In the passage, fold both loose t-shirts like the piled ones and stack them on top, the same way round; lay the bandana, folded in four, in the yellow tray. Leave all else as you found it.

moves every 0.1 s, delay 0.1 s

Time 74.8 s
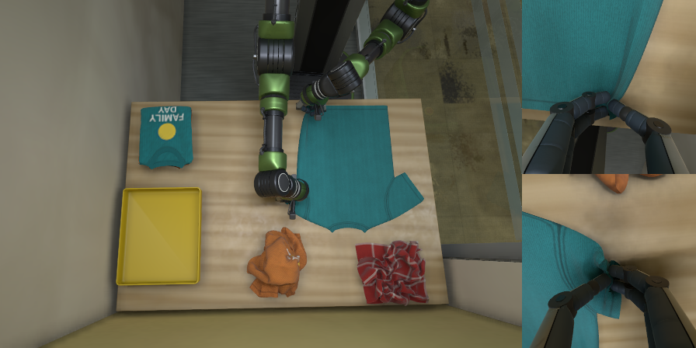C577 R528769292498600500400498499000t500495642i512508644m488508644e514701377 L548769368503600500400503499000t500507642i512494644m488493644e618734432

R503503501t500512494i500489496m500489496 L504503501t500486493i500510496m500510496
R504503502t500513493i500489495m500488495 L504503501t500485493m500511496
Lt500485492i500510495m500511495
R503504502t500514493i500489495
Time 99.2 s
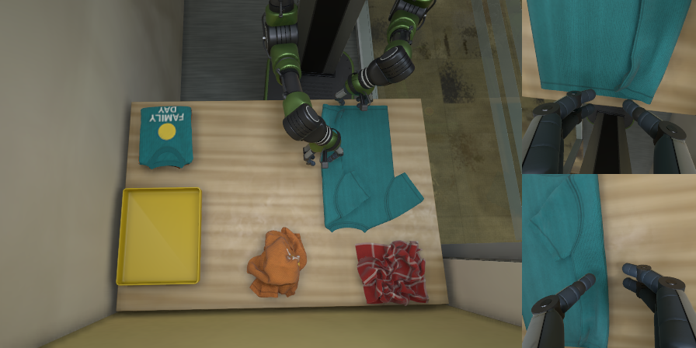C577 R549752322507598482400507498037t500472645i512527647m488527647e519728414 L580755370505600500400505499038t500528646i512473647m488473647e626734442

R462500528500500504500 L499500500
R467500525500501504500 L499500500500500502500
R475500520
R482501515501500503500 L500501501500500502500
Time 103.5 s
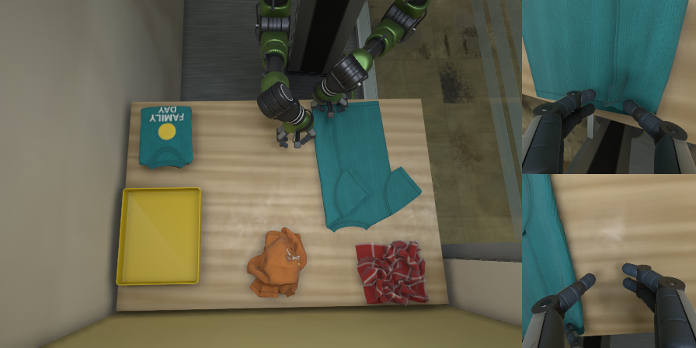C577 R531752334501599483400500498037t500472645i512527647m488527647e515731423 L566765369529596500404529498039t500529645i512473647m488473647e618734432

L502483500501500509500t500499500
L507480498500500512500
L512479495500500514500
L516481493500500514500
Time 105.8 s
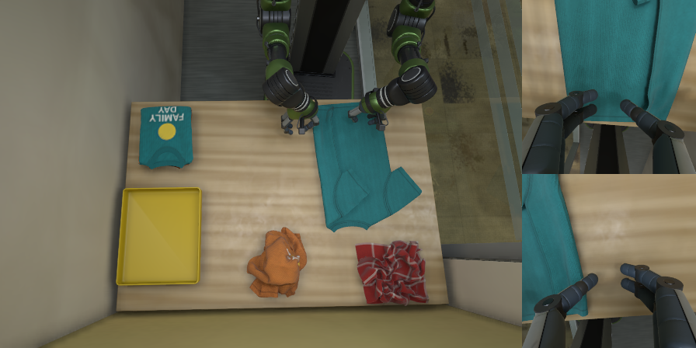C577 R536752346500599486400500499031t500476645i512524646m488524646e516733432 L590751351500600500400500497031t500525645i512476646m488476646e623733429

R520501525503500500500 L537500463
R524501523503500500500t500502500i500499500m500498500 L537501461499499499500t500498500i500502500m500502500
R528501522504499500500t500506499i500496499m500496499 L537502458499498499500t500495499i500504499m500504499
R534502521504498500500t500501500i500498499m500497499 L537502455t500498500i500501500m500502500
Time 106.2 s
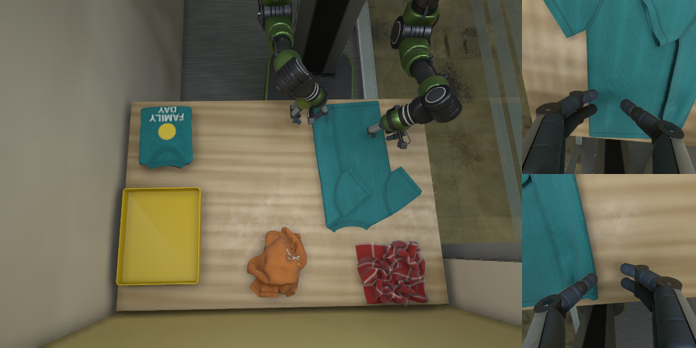C577 R543753355500599490400500499031t500476645i512524647m488524647e517734438 L604750337499600500400499495030t500524645i512477647m488477647e624731418

R540502521505497500500t500505499i500494499m500494499 L537504451500498500500t500495499i500504499m500504499
R546503520505497500500t500500501i500499500m500499500 L536505450500498500500t500499500i500501500m500501500
R550503519505497500500t500504499i500497499m500497499 L535506451t500501500m500500501
R552504517504497499500t500500501i500500501m500500501 L532507455499498499500t500502501m500499501
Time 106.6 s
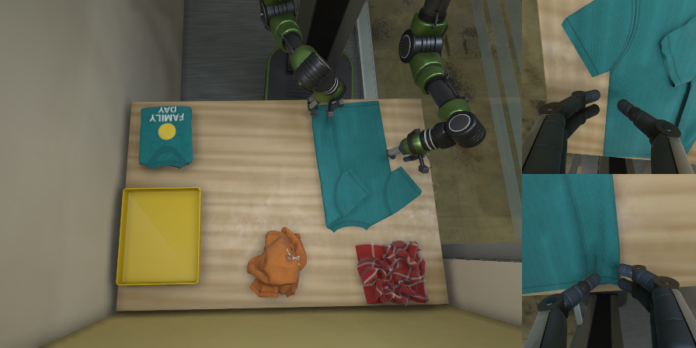C577 R558753363500600495400499495023t500479645i512520646m488519646e518734440 L617752320499600501400499492024t500520645i512479646m488480646e628727404

R553505516503497499500t500499501m500501501 L529507459
R553505514502497499500t500498501 L524508467
R552506513 L518509474
R550508511501499500500 L514510481
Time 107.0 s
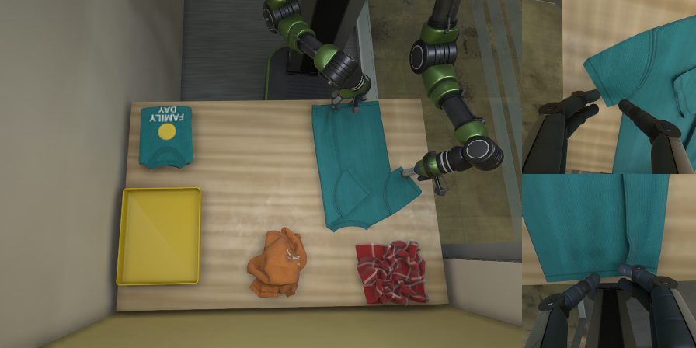C577 R579755369500600499400499491024t500479646i512520647m488520647e523733436 L628755304500600500400500491026t500522646i512479646m488479647e633719389

R550511510 L511512486
R547513509500500500500 L508513489499500499500
R543514507 L505514493
R536513506500500500500 L503512495500500499500
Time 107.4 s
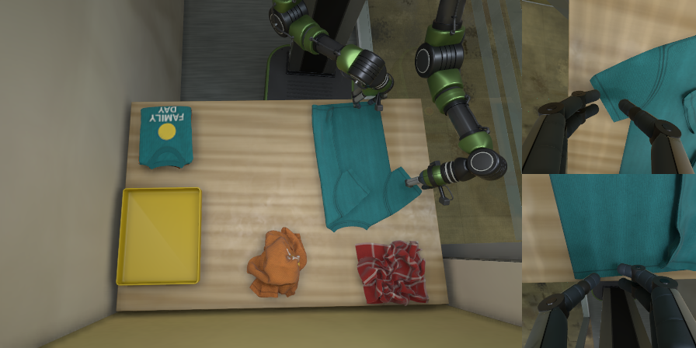C577 R597759372499600500400499491024t500479646i512520647m488520647e528732433 L631759300500600500400500491026t500522646i512479646m488479647e635716386

R528510504 L501510498500500499500
R518507503 L500507500
hold
R502502501
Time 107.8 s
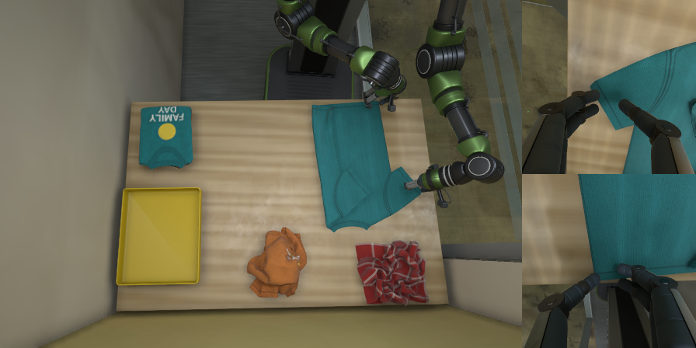C577 R604762373498600500400498491024t500479646i512520647m488520647e531731432 L632762299501600500400501491026t500522646i512479646m488479647e635716385

hold
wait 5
R499502500 L500502501
R498504500499500501500 L500504501
R498508501 L500507501500500499500
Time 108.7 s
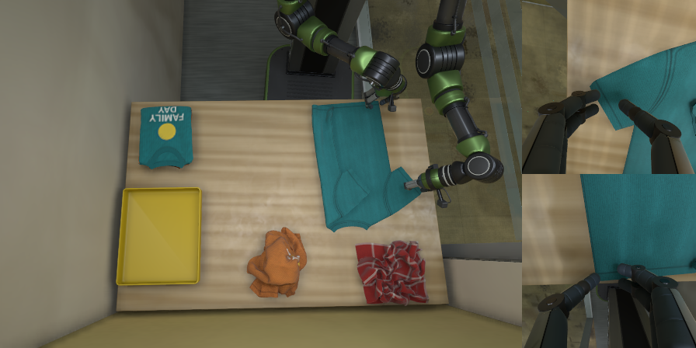C577 R604762372499600500400499491024t500479646i512520647m488520647e531731432 L632762299501600500400501491026t500522646i512479646m488479647e635716385

R499510501 L499509501
R499511501 L499510501
R499511501500500501500 L499510500
R499509501 L500508500
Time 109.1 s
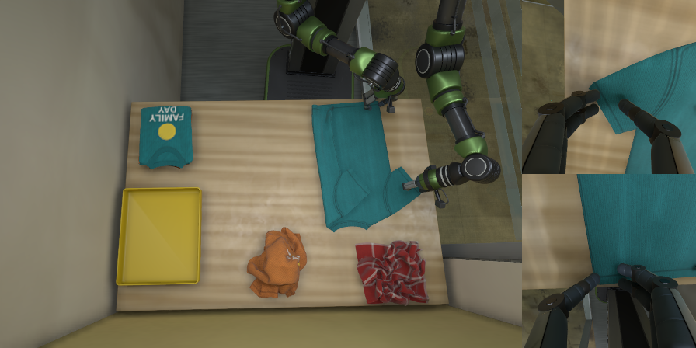C577 R604765372498600499400498491024t500479646i512520647m488520647e531732432 L632765299502600500400502491026t500522646i512479646m488479647e635716386

R499507501 L500506501
L500504501
hold
hold
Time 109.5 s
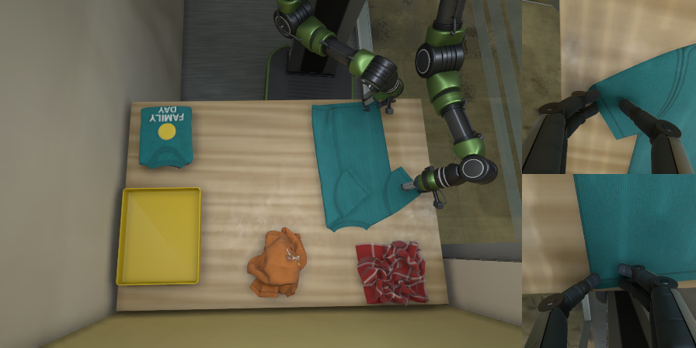C577 R604768372497600499400497491024t500479646i512520647m488520647e531732433 L632768299502600500400502491026t500522646i512479646m488479647e635716386

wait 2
R500502501 L499501501
R499503501 L499502501
R499505501
R499505500 L500502501
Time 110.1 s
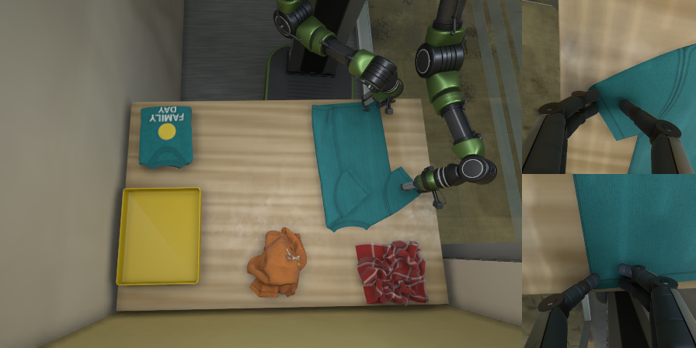C577 R604768372497600499400497491024t500479646i512520647m488520647e531732433 L632768299502600500400502491026t500522646i512479646m488479647e635716386

R499505500 L500502501
R499505501
R499504501 L500503500
hold
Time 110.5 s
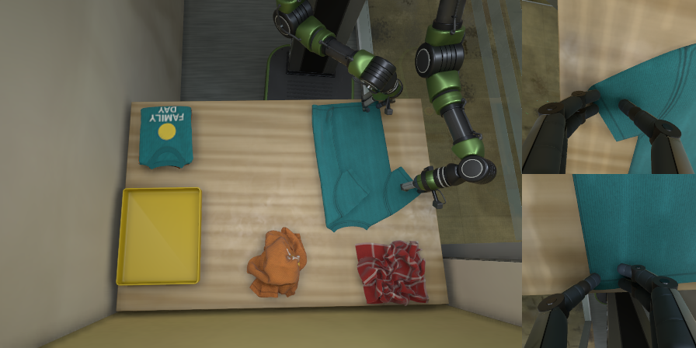C577 R604768372497600499400497491023t500479645i512520647m488520647e530732433 L632768299502600500400502491026t500522645i512479646m488479647e635716386

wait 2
Rt500499500 L500503501
Ri500500499m500500499
hold
Rt500499501 Lm500500499
Rm500501500
Rt500501500i500499500m500499500
Rt500504499i500497500m500497500
Rt500505498i500496499m500496499
Lm500500501
Rt500502500i500498500m500498500
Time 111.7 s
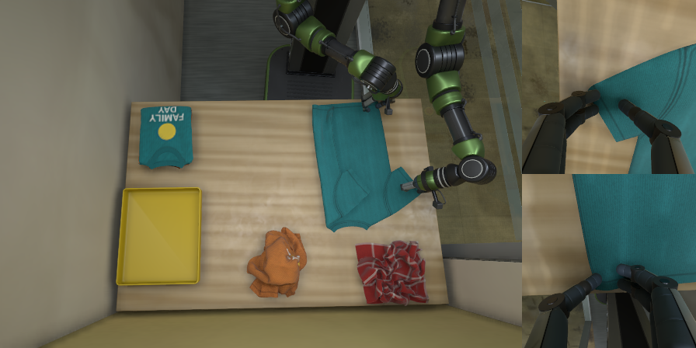C577 R604769372497600499400497491018t500482644i512518646m488518646e530732433 L632768299502600500400502491026t500522645i512479646m488479646e635716386

Rt500502500i500498500m500498500 L499503501t500499499
R498503501t500504499i500496499m500496499 L498503501t500493498i500505499m500504499
Rt500508497i500493498m500493498 L497503500t500486495i500510497m500509497
R497503501i500493498 L497503500t500480492i500515495m500515495
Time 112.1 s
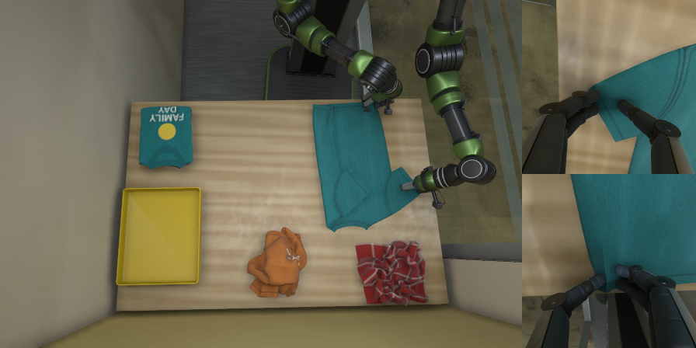C577 R604769372497600499400497491011t500486643i512515645m488515645e530732433 L632769299502600500400502491020t500518644i512481646m488481646e635716386

R496503501t500509497i500492498m500492498 L497502501t500482492i500515495m500515495
R496502501 L496501501t500489496i500510497
R496503501t500506498i500494499m500494499 L496501501t500496500m500506499
R497503501t500503500i500496500m500496500 L496502500t500498501i500503500m500504499
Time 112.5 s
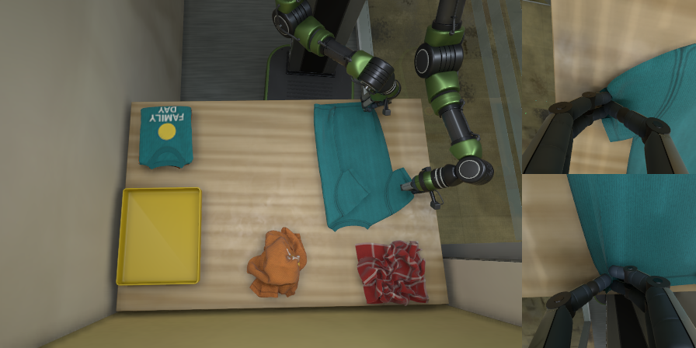C577 R602769372497600499400497491000t500494640i512508643m488508643e530732433 L630769299502600500400502491000t500502638i512494642m488492643e634716386

R497503501t500505499i500496499m500496499 L497503500i500503500m500504499
R496503501 L497503500t500499501i500502501m500503500
R496504501t500507497i500495498m500495498 L497503501t500498500i500503500m500504500
R495504500 L496503501
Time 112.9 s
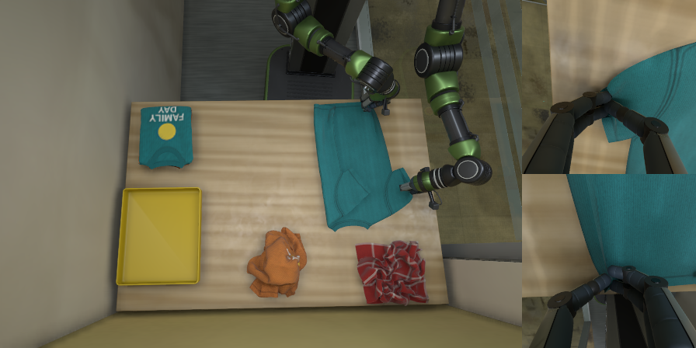C577 R602769372497600499400497491000t500494641i512507644m488507643e529732434 L630769299502600500400502491000t500503640i512494643m488492643e634716385

Rt500511495i500491497m500491497 L496503501t500494498i500506498m500507498
R495504500t500513493i500490496m500490496 L496504501
Ri500490496m500490496 L496504501t500490495i500509496m500510496
R495503501t500514493i500490496m500490496 L496503501t500489494i500511495m500512495
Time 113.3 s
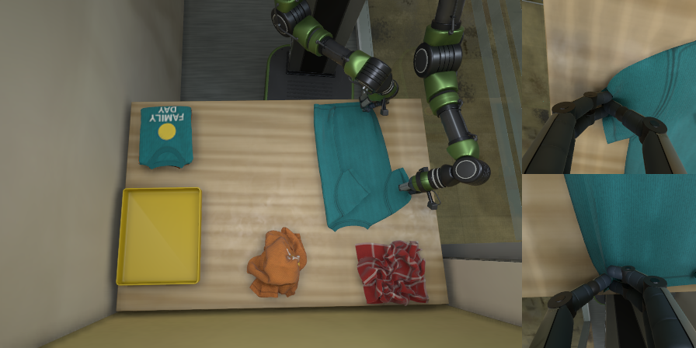C577 R601769372497600499400497491000t500494641i512506643m488506643e529732434 L628769298502600500400502491000t500502641i512495644m488493644e633716385

Lt500489494
R496504501 L498503501t500489494i500511495
hold
Rm500490496
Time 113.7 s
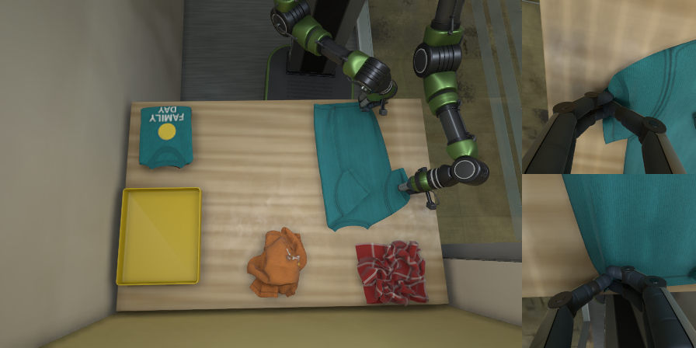C577 R600769372497600499400497491000t500494641i512505643m488506643e528732434 L628769298502600500400502491000t500501640i512496643m488495643e633716386

hold
R499503500
L499503501
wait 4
R499502501 L499500501
R499500501 L499495501
R499496501500500499500i500489495 L498489501500500501500
R499493501m500489495 L496482501m500511495
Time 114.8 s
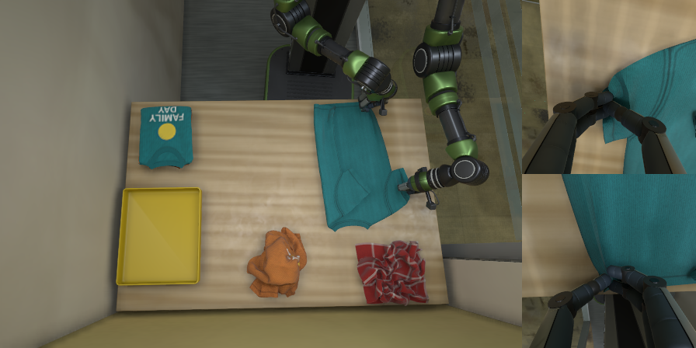C577 R600769372497600499400497491000t500495641i512506644m488506644e528732434 L627768298502600500400502491000t500500640i512496644m488495643e633716386

R499490501501500498500t500514493 L494477500500500501500
R498490501501500498500 L492475500
R498490500501500497500 L490475500
R497491500500500497500 L487476500t500489494
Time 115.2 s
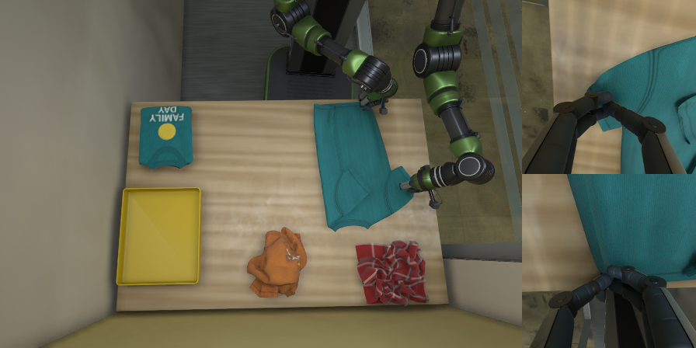C577 R599766372499600500400499491000t500495642i512506644m488506644e528732434 L626761298501600500400501491000t500500640i512496644m488496643e632716385

R497493500 L487481500501500499500t500506505i500499503m500498503
L491489500
Lt500504504i500500502m500500502
Lt500499500i500503499m500502499
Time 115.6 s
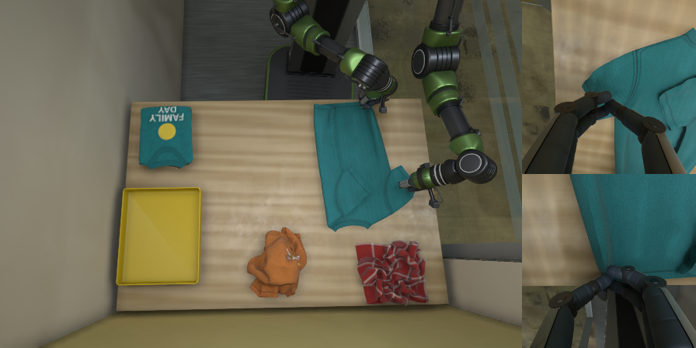C577 R599763372502600500400502491000t500495642i512506644m488506644e528732434 L622754298502600501400502491000t500504643i512495646m488494646e631715384

Lt500496498i500504498m500504498
Lt500491495i500509496m500508496
Lt500497499i500503499m500503499
Lt500500501i500501500m500501501
L501500502
L501501502t500503501i500498500m500498500
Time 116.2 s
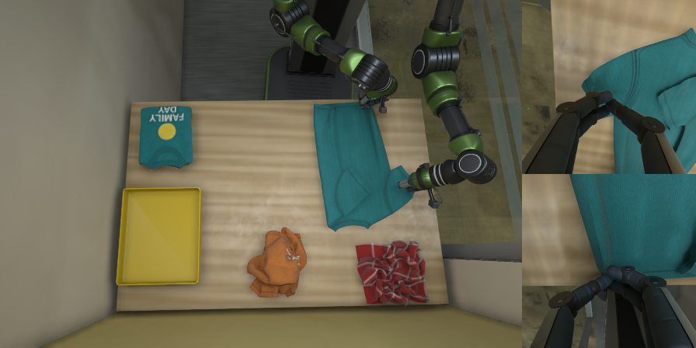C577 R599763372502600500400502491000t500495642i512506644m488506644e528732434 L622754298502600501400502491000t500504645i512496646m488495647e631715384

L502502502499500501500t500506501i500495500m500495500
L503503502t500511501i500490500m500491500
L504504503t500506500i500494500m500495500
L504505503500501501500t500508500i500491500m500492500
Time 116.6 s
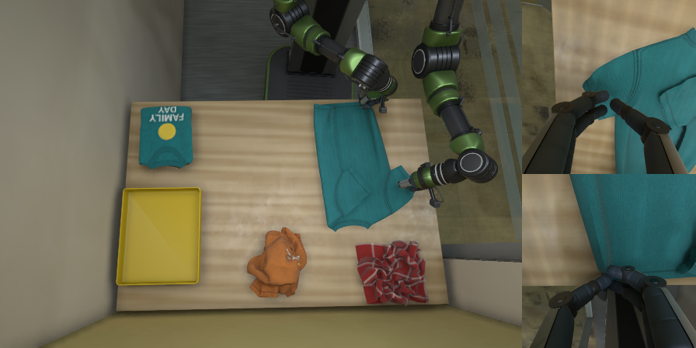C577 R599763372502600500400502491000t500495642i512506644m488506644e528732434 L622755298501600500400501491005t500512646i512490646m488490646e631715384

L505506503i500495500m500495500
L505507503t500507500i500493500m500493500
L505508503t500505500m500495500
L506509503t500505500i500495500m500494500
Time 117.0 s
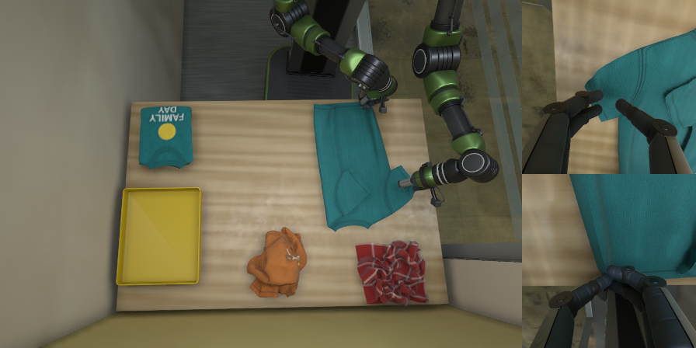C577 R599763372502600500400502491000t500495642i512506644m488506644e528732434 L624757299500600500400500492019t500519645i512483646m488483646e632716385

L506510503t500505500i500495500m500494500
L507513503500500499500t500504500i500495500
L506515502t500503500m500497500
L505518502499500498500
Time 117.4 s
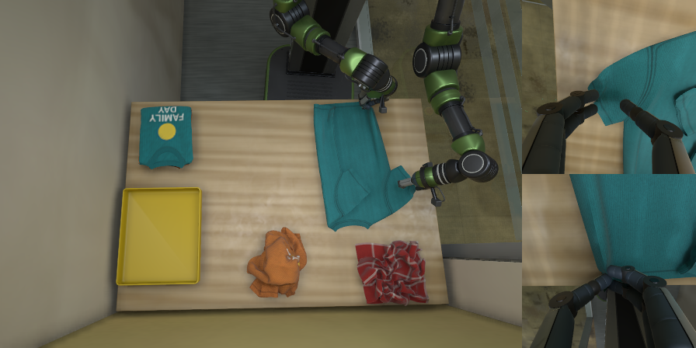C577 R599763372502600500400502491000t500495642i512506644m488506644e528732434 L627761300500600501400500492030t500524645i512477646m488477646e633716386

L503518501
L501516501
L500511501
hold
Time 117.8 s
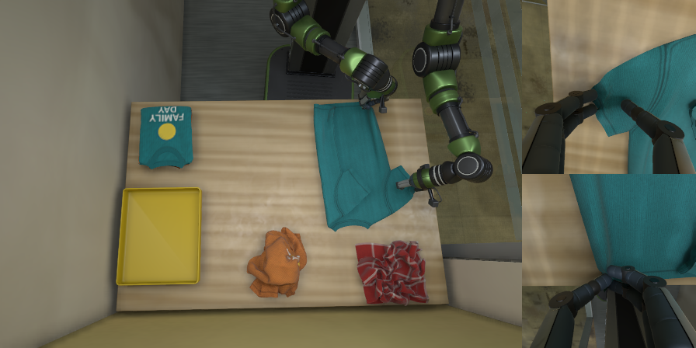C577 R599763372502600500400502491000t500495642i512506644m488506644e528732434 L628767300502600500400502492032t500525646i512476646m488476646e633717387

hold
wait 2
L500501501
L500502501
L500503501
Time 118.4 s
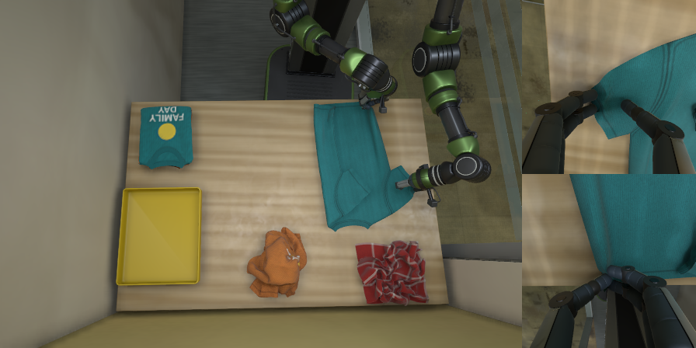C577 R599763372502600500400502491000t500495642i512506644m488506644e528732434 L628768300502600500400502492032t500526646i512476646m488476646e633717387

hold
L499502500
hold
L499502501
L500502501
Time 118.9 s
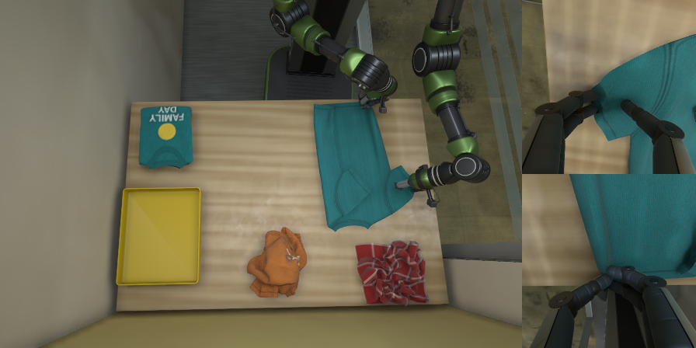C577 R599763372502600500400502491000t500495642i512506644m488506644e528732434 L628768300502600500400502492032t500525645i512476646m488476646e633717387

L500503501
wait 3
L500503501
hold
Lt500501500
Lm500499501
Lt500501501
Lt500500501i500501500m500501501
L499503501t500497499i500503499m500503499
L498503501t500490497i500508498m500508498
L497503501t500482494i500514496m500514496
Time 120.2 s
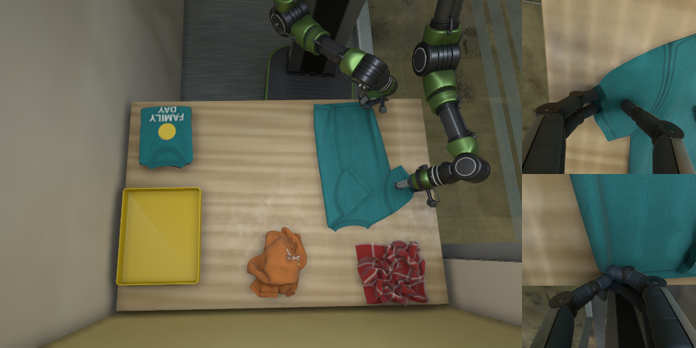C577 R599763372502600500400502491000t500495642i512506644m488506644e528732434 L628769300502600500400502492029t500524645i512477646m488477646e633717387

L496502501t500480492i500516495m500516495
L496502501t500484494i500514496m500514496
L496502501t500492497
L497502501t500496500i500505500m500505500
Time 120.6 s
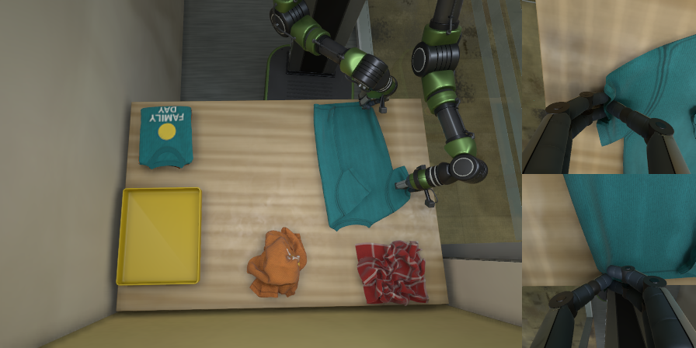C577 R599763372502600500400502491000t500495642i512506644m488506644e528732434 L626769300502600500400502492000t500506639i512491642m488492643e632717387

L497502500
L496502500i500505499
L496503500t500495499i500506499m500505499
L496503501t500492497i500508497m500508497
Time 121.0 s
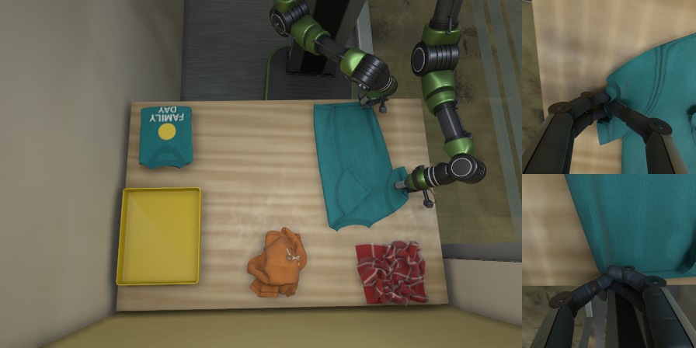C577 R599763372502600500400502491000t500495642i512506644m488506644e528732434 L626769300502600500400502492000t500506640i512492644m488492644e632717387

L496503501t500491497i500509497
L496503501t500488494i500511495m500511495
L496504501t500488494i500512495m500512496
L496503501t500488494
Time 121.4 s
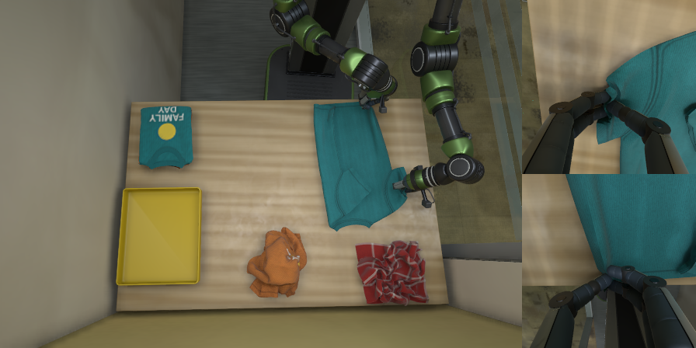C577 R599763372502600500400502491000t500495642i512506644m488506644e528732434 L624769300502600500400502492000t500506641i512492644m488492644e632717387

L496503501
Lt500487494i500512495m500512495
hold
hold
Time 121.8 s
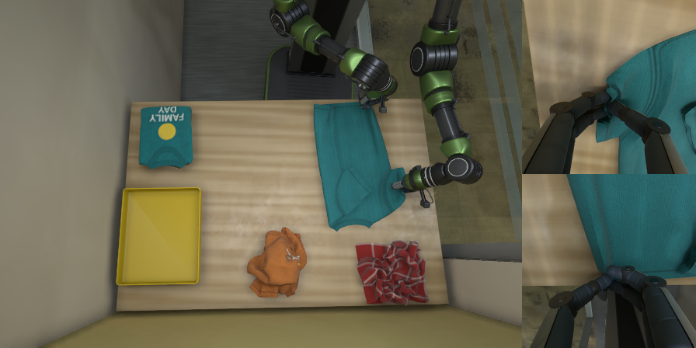C577 R599763372502600500400502491000t500495642i512506644m488506644e528732434 L623769300502600500400502492000t500506641i512492645m488492644e631717387

Lt500487493i500513495m500513495
hold
Li500513494
Lt500486493
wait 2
L499499501
L499497501500500501500
L499492501
L499487501500500501500i500513494m500513494
L497482501500500501500
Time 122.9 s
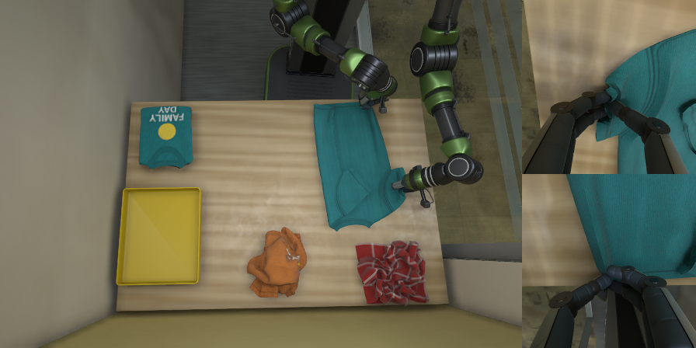C577 R599763372502600500400502491000t500495642i512506644m488506644e528732434 L623768300501600500400501492000t500506642i512493645m488493645e631717387

L496480500
L494480500
L494481500
L492483500
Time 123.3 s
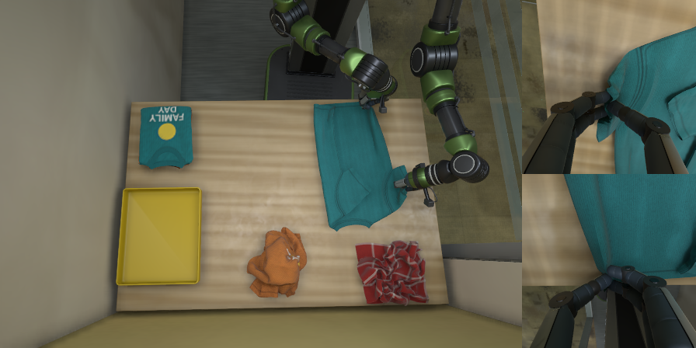C577 R599763372502600500400502491000t500495642i512506644m488506644e528732434 L622760300500600500400500492000t500506642i512493645m488493645e631717386

L491485501501500499500
L491489501
L493492500
L496496500
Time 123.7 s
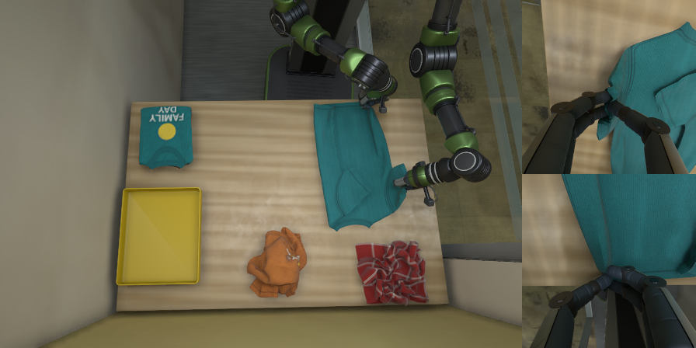C577 R599763372502600500400502491000t500495642i512506644m488506644e528732434 L619755300501600501400501492000t500506642i512493645m488493645e630716385

hold
L499500501
hold
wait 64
R499499501 L497497501500500499500
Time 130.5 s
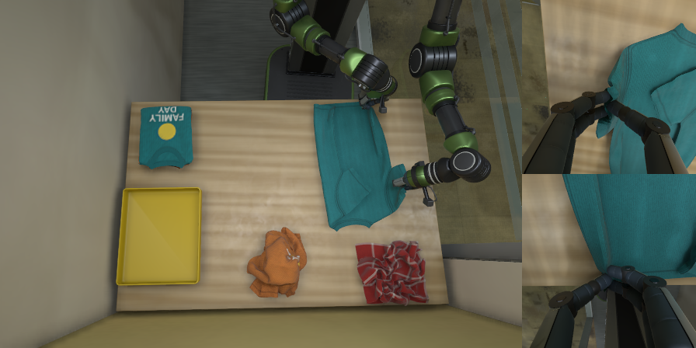C577 R599763372502600500400502491000t500495642i512506644m488506644e528732434 L618755299501600501400501492000t500506642i512493645m488493645e629716385

L494494501
R497497501500501499500 L489490500499501498500
R496496501500501498500 L485487500499501497500
R495495501500501497500 L480486499499500496500
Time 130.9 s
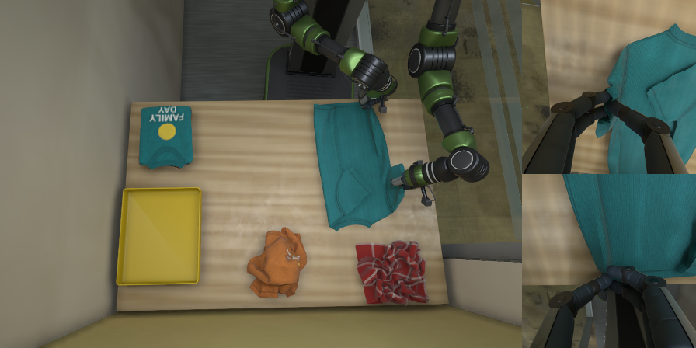C577 R598762372502600500400502492000t500495642i512506644m488506644e527732434 L616752299503600500400503493000t500506642i512493645m488493645e628716384

R494496501500500496500 L476486499500500495500
R493496501500500496500 L473488499499500494500
R492496500500500495500 L471490499498500493500
R491496500500500494500 L470493499497500493500
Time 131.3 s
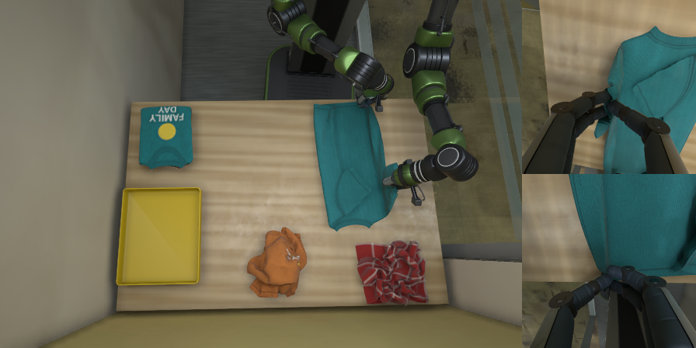C577 R596761372507600501401507492000t500495642i512506644m488506644e526733436 L607747299509600500401509493000t500506642i512493645m488493645e624714383

R490497500500500493500 L470495499496500492500
R489499500501500493500 L470499500496500491500
R490501500501500493500 L471504500497500491500
R489504500501500493500 L471510499497500490500
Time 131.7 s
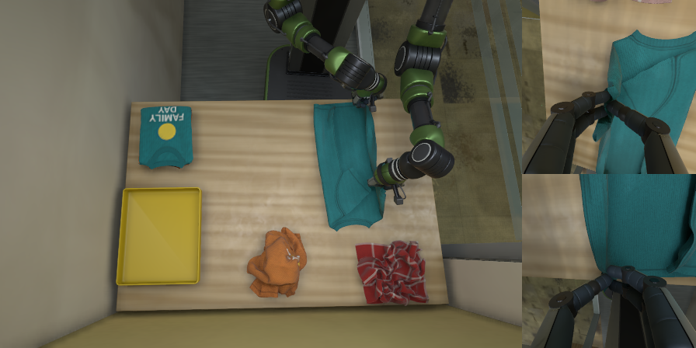C577 R593759372515599501401515492000t500495642i512506644m488506644e523733438 L597746298520598496402519492000t500506642i512493645m488493645e617714383

R489506500500500492500 L472514499497500489500
R490507500500500491500 L473517499497500489500
R490508501501500491500 L475518500497500489500
R491508500501500491500 L477519500498500490500
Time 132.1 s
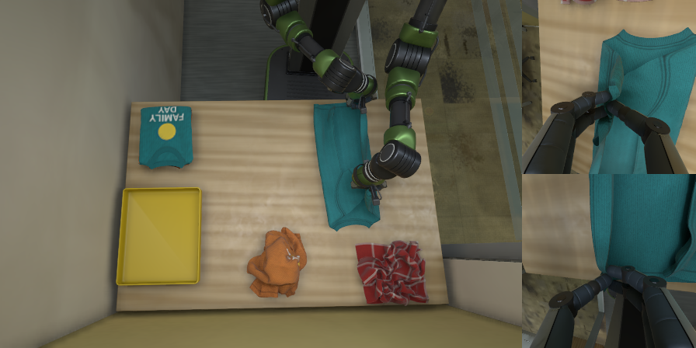C577 R589761371525597502404525492000t500495642i512506644m488506644e519734442 L587751297533594493406532491000t500506642i512493645m488493645e610713383

R492509500501500491500 L479521500498500490500
R493509500500500492500 L482521500498500492500
R494508500500501492500 L485521500498500493500
R496507501500500494500 L490516500499500495500
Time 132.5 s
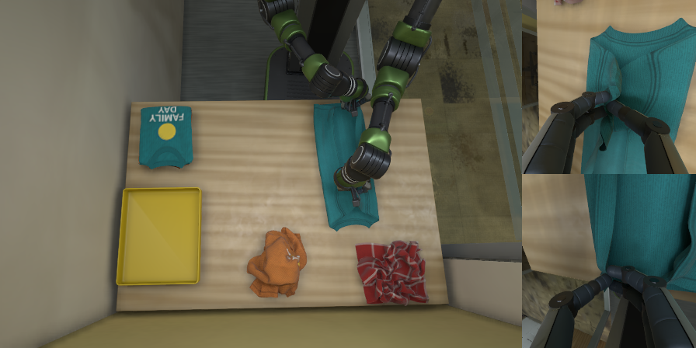C577 R586764371537593503407537493000t500495642i512506644m488506644e516734446 L580759297545589491411544490000t500506642i512493645m488493645e603711383

R497505501500500496500 L493512500499500496500
R499503501500500498500 L497507500
L498504501
hold
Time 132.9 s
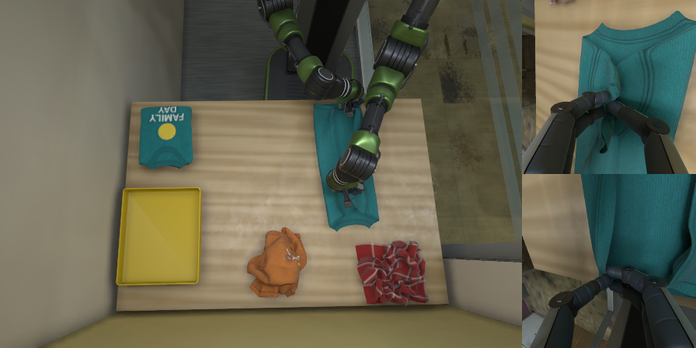C577 R586765371541591503409541493000t500495642i512506644m488506644e516734448 L578762296548587490412547490000t500506642i512492645m488493645e601710383

hold
R500501500
hold
hold
R500501501
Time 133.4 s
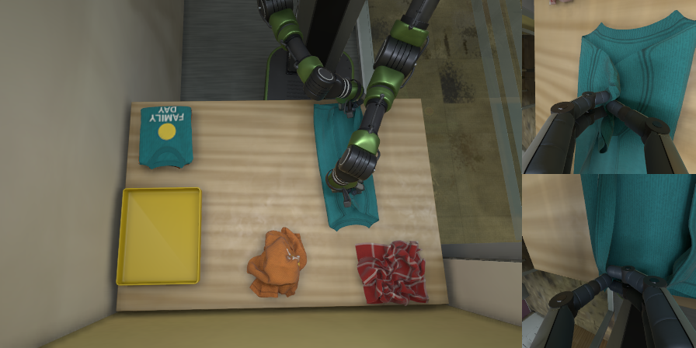C577 R586765371540591503409541493000t500495642i512506644m488506644e516734448 L578762296548587490412547490000t500506642i512492645m488493645e601710383

L501501501
R500501501500500502500 L500502501501500503500
R501501501499500505500 L500502500502500506500
R501501501499500509500 L500503500502500511500
R501501501499500511500t500511494i500491496m500491496 L501504500503500514500t500489494i500511495m500511495
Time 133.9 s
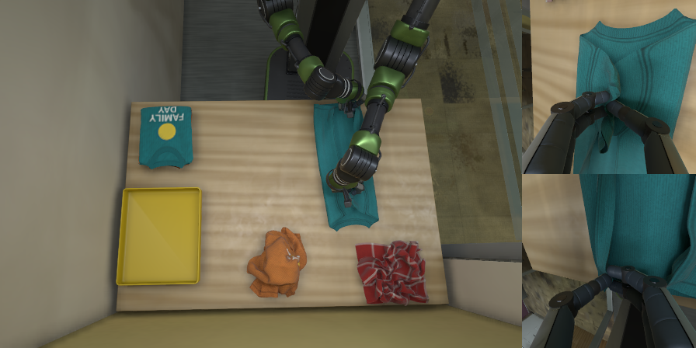C577 R586766371538592503408538493000t500495642i512506644m488506644e516734447 L578762296545589491411544490000t500506642i512492645m488493645e601710383

R501501501499500513500t500508497i500493498m500494498 L501505500503500515500t500492497i500508497m500508497
R501501500499500513500t500507497i500494498 L501504500503500515500t500493497i500507497m500507497
R501501500499500511500t500502500i500498500m500498500 L501503500502500513500t500498500i500503499m500503499
R501500501499500509500t500494502i500505501m500505501 L502502500501500512500t500507503i500495501m500495501
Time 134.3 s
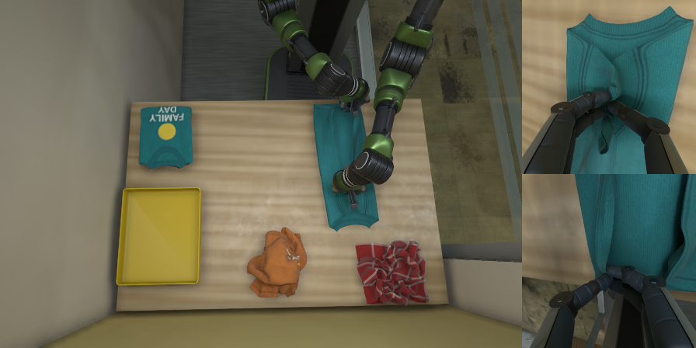C577 R586766371522597502403522492000t500495642i512506645m488506645e518734444 L577764296527596495404526492000t500506642i512492645m488492645e607712382

R501500501499500508500t500490503i500507502m500507502 L501502500501500510500t500510503i500492501m500492501
R501500501500500507500t500488503i500510502m500510502 L502502501501500508500t500513503i500489502m500489502
R501501501500500506500t500492502i500507501m500507501 L502502501501500507500i500492501m500492501
R501501501500500506500t500495500i500506500m500505500 L502501501500500506500t500507500i500494500m500494500
